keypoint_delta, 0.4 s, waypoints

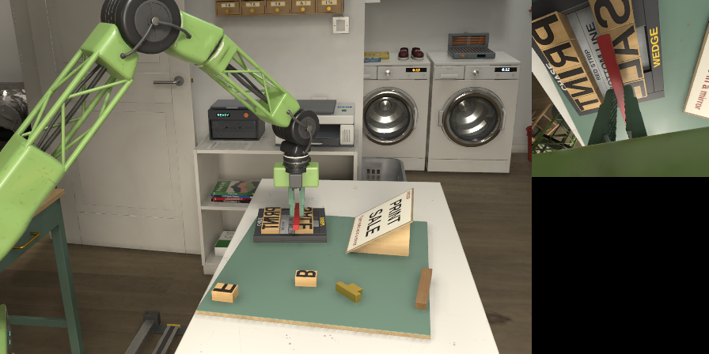R 59 593 1390, 0 100 -1, 100 0 -9, 13. Base. Camera 651, -1 33 94, 100 3 0

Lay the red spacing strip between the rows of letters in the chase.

R477510540505499499496499502 B500500500
